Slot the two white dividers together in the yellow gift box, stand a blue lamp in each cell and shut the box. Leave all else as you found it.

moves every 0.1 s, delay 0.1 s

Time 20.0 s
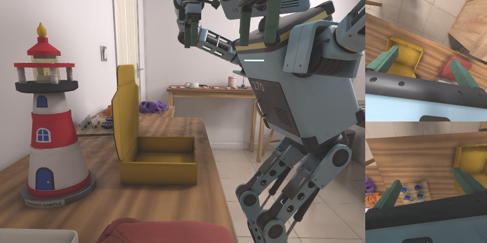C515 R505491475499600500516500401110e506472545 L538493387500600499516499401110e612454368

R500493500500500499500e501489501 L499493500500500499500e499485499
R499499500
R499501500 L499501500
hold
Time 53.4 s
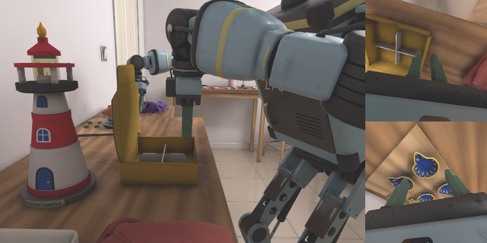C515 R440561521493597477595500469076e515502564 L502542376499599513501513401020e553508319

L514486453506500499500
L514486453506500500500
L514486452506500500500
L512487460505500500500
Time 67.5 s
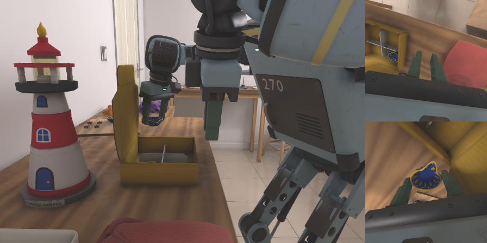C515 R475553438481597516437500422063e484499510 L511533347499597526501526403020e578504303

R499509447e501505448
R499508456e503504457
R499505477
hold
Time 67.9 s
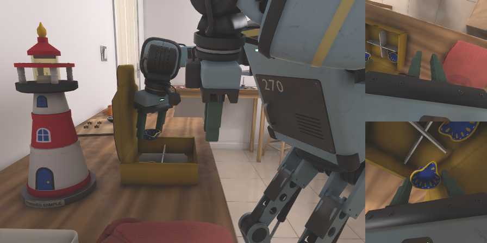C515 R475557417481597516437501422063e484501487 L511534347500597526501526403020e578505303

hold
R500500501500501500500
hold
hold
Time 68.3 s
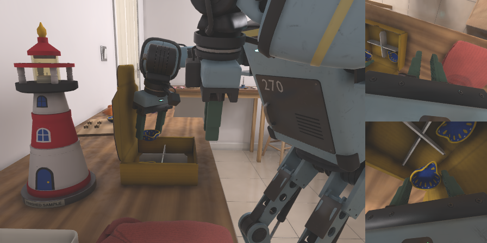C515 R475557417481597515437500423063e484502486 L511533347499597526501526403020e578505303

R498512501
R496524502
R497531502
R499530500
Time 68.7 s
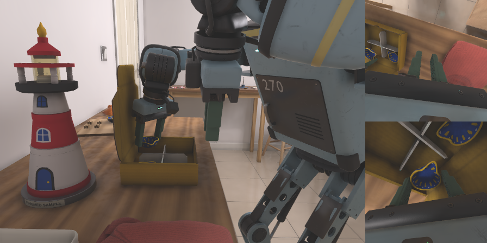C515 R474564417481597515437500423063e484504486 L511533347500597526501526403020e578505303

R500524500
R500514500
R501506500
hold
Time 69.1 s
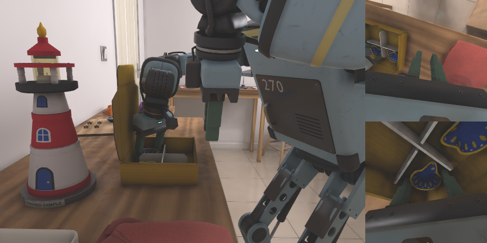C515 R474572417481597515437500423063e485510486 L511533347499597526501526403020e578505303

hold
R500500500
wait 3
R500500500500500500510
R500500500500500500506
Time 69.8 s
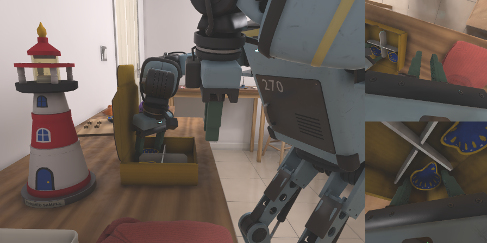C515 R474572417481597515437500423064e485510486 L511533347500597526501526403020e578505303

hold
hold
R500493500
R500474500
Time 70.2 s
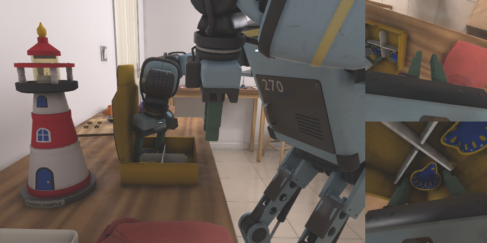C515 R474572417481597515437500423069e485510486 L511533347499597526501526403020e578505303

R501459501500500500507
R504456503
R511467509499503499500e497483510
R523487521498506499500e497494521
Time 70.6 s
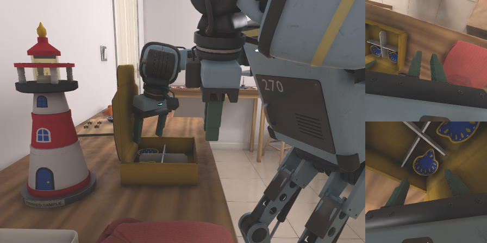C515 R475557418481597515437500422076e484503487 L511533347499597526501526403020e578505303

R530503530498508498500e499507530
R526509536498509498500e500510535
R516508538497510498500e502507539
R503508540497510498500
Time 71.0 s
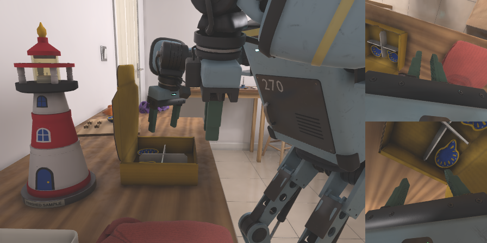C515 R486556432485598513427498431076e483505504 L511533347499597526501526403020e578505303

R491503540497510498500
R481502540497510498500
R475501541497510498500
R470499542497510498500e514495543
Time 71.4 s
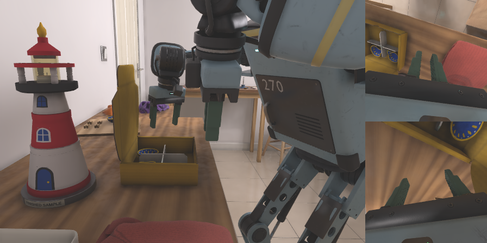C515 R481557450490599510418497444076e487506524 L511533347499597526501526403020e578505303

R466498542497510498500e515492540
R465497542497510498500
R465498542498509498500
R465498542497509498500
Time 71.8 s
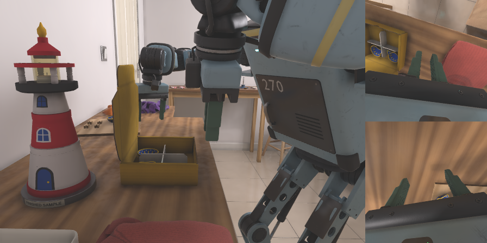C515 R468556466494600507411498455076e492503537 L511533347499597526501526403020e578505303

R465498542497510498500
R466498541497510498500
R468502538497510499500e508496512
R474512531497510499500
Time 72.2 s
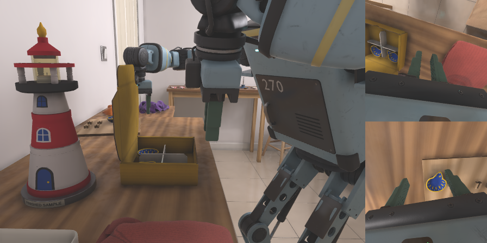C515 R451556486499600502404499471076e499502547 L511533347499597526501526403020e578505303

R482516521498508499500
R492511510
hold
R500500500
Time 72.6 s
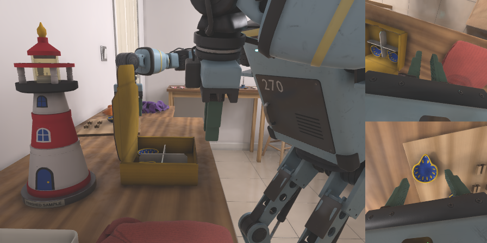C515 R444560494500600500402500480076e500503548 L511533347500597526501526403020e578505303

hold
R500505500
R501516499
R502523499
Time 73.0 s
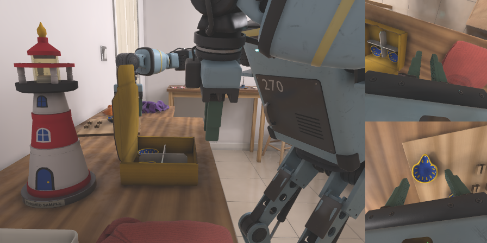C515 R444561494500600500402500480076e500503548 L511533347499597526501526403020e578505303

R501521500
R500515500
R500507500
hold
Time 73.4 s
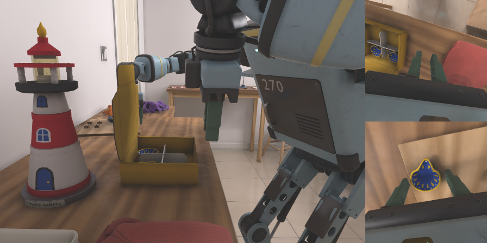C515 R444570494500600500402500480076e500506548 L511533347500597526501526403020e578505303

hold
R500499500500501500483
hold
R500500500
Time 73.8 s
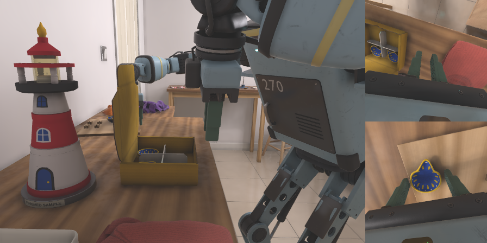C515 R445570494500600500402500481066e500507548 L511533347499597526501526403020e578505303

hold
R501493500500498500500
R501476499500495500495
R504465495500493500500
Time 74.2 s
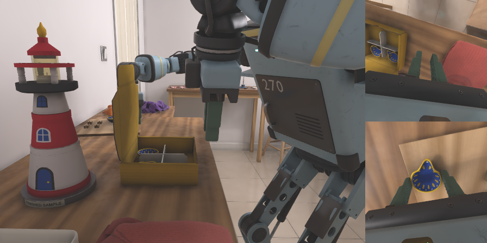C515 R445568494500600500402500478063e500506548 L511533347500597526501526403020e578505303

R513470486500492500500e498488500
R522480475500492500500e497491498
R530489466500492500500
R535496461500492499500
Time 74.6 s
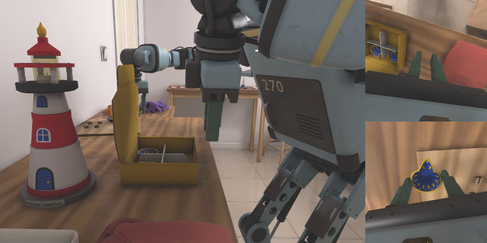C515 R452556486499600500406499467063e499502548 L511533347500597526501526403020e578505303

R537498459500492499500
R536498458500492500500
R535499458500492500500e487501478
R533499457500492499500
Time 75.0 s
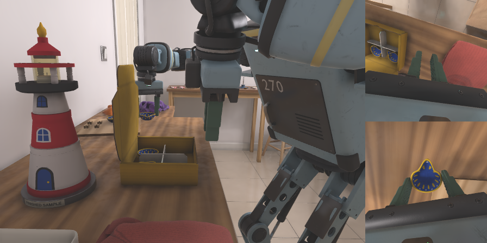C515 R468555468499600500411499455063e495503542 L511533347500597526501526403020e578505303

R530499456500492499500
R528500454499492500500
R525500453499492500500
R523500452500492500500e486501454
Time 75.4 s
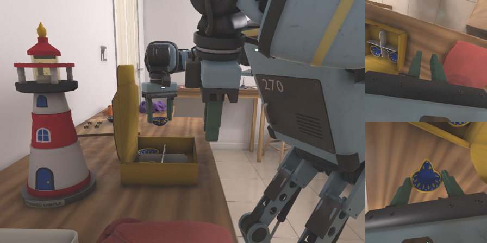C515 R483555446500600500418500443063e487506523 L511533347500597526501526403020e578505303

R519501450500492500500e488500451
R516501448500492500500e491500449
R514502447500492500500
R512502447499492500500
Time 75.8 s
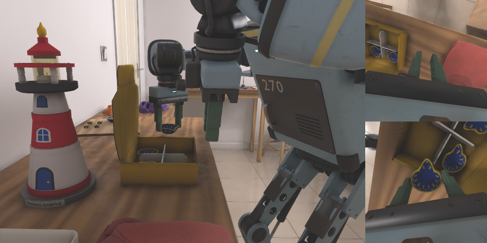C515 R490555426500600501424500435063e484506506 L511533347500597526501526403020e578505303

R511503447499492500500
R511503447499492500500
R511503446500491500500
R509502454500493500500e512496456
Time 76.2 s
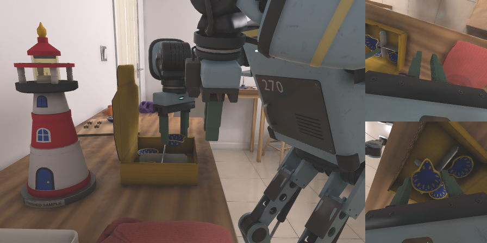C515 R495556402500600500433500426063e485507482 L511533347500597526501526403020e578505303

R505501476
hold
hold
hold
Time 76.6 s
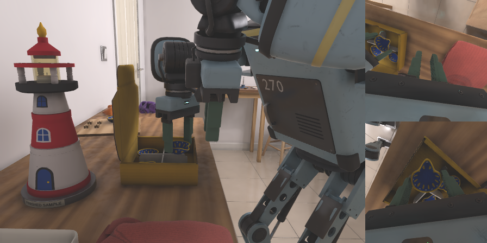C515 R497557393500600500436500423063e488506470 L511533347500597526501526403020e578505303

hold
R500512499
R499525499
R499531500
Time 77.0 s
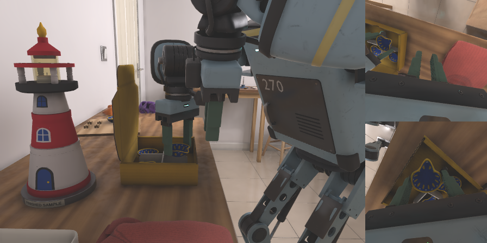C515 R497561393500600500436500423063e488507470 L511533347499597526501526403020e578505303

R500529500
R500523500
R500514500
R500506500
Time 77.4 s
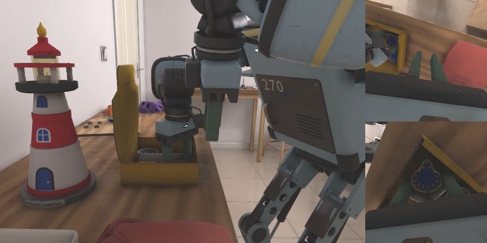C515 R497572393500600500436500423063e490514470 L511533347500597526501526403020e578505303

hold
hold
R500500500
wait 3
R500500500500500500510
R500500500500500500506
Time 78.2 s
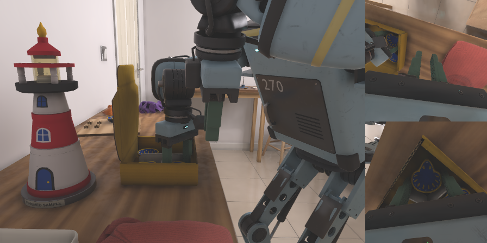C515 R497572393500600500436500423063e490514470 L511533347500597526501526403020e578505303

hold
hold
R500493500
R500476500
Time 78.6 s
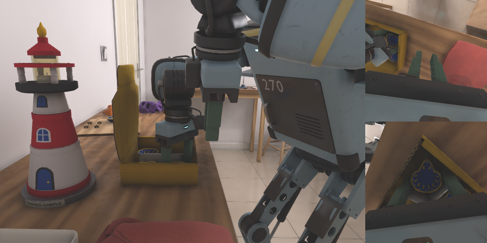C515 R497572393500600500436500423069e490514470 L511533347500597526501526403020e578505303

R500461501
R500457503500499500500
R498465510500496500507
R495482524500491500500e491489523
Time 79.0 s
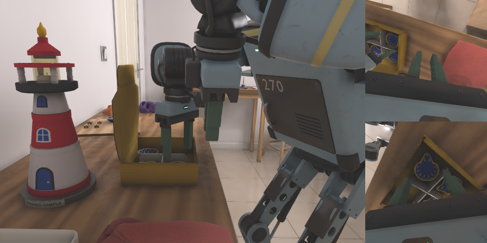C515 R497558393500600500437500422069e488508470 L511533347499597526501526403020e578505303

R493498536500486500500e490496536
R491506543500483500500e491502542
R491509545500482500500e494505544
R491510546501482500500e496504546
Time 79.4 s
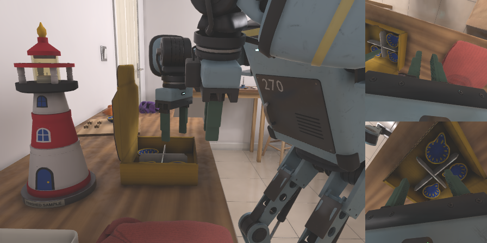C515 R494554408499600499453499412076e484505485 L511533347499597526501526403020e578505303

R489509545501482500500e499502546
R488509544501482499500e502502545
R485507543500482500500e504499544
R483506542500482500500
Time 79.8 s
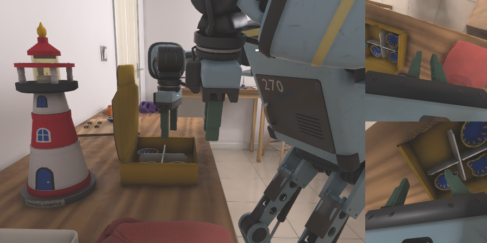C515 R489558428500600500479500402076e484507505 L511533347499597526501526403020e578504303

R481504542501482500500
R479502540500482500500
R477501539500482500500
R474500539501482500500
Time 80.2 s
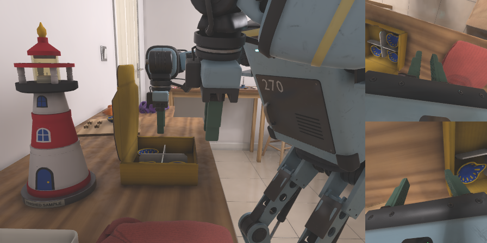C515 R480560446500600499507499400076e487506523 L511533347499597526501526403020e578505303

R472500537501482500500e511492528
R471499536500482500500e511491525
R469497536500482500500
R469497536500481500500
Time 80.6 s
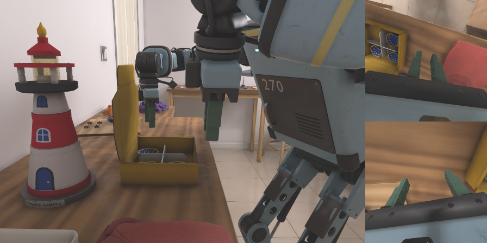C515 R468560462500600499534500406076e492503536 L511533347499597526501526403020e578505303

R469497536500481500500
R469497536501482500500
R469498536501482500500
R469498536500481501500
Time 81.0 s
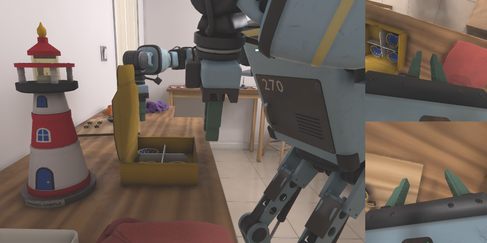C515 R454559478500600500558499419076e496502543 L511533347499597526501526403020e578505303

R469497536500481501500e504493507
R469497536500482500500
R469497535500482500500
R469498535500482501500
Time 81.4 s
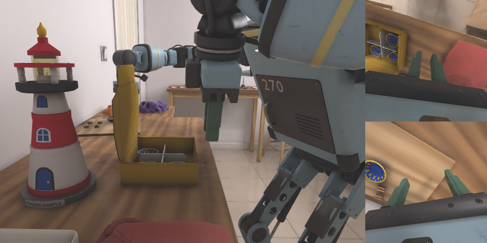C515 R440557494501600500579499438076e498500546 L511533347500597526501526403020e578505303

R469498535500482501500
R469498535501481500500
R472502532501481500500
R478512525500481501500
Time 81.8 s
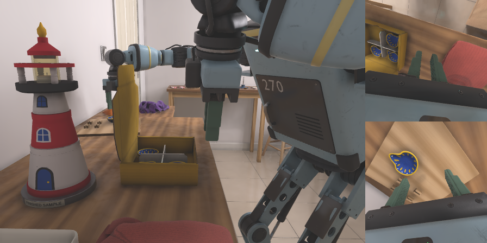C515 R426556510501600500593499462076e496500543 L511533347499597526501526403020e578505303

R485516517500485501500
R493510507501492501500
hold
hold
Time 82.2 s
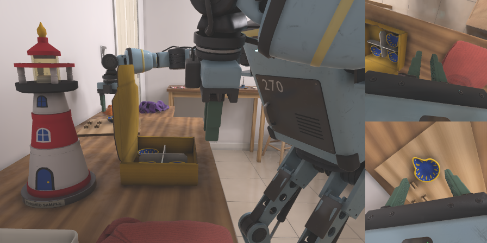C515 R419561518500600500598500482076e494502539 L511533347500597526501526403020e578505303

R500500500500500500500
hold
hold
R501511500
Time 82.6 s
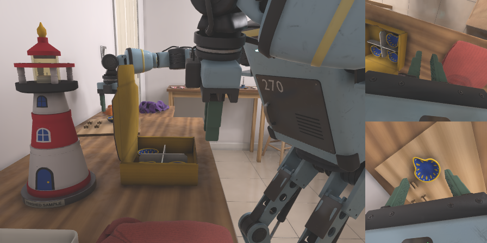C515 R419561518500600500599500483076e494502539 L511533347499597526501526403020e578505303

R502522501500499500500
R502522502
R501516501e500503499
R500509500
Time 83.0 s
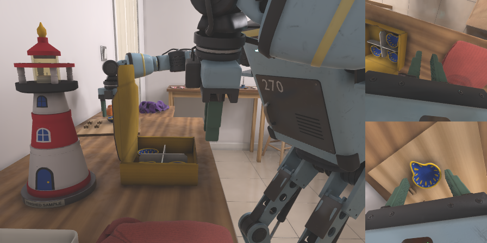C515 R420568518500600500599500484076e494505539 L511533347500597526501526403020e578505303

hold
hold
R500499500500500500483
hold
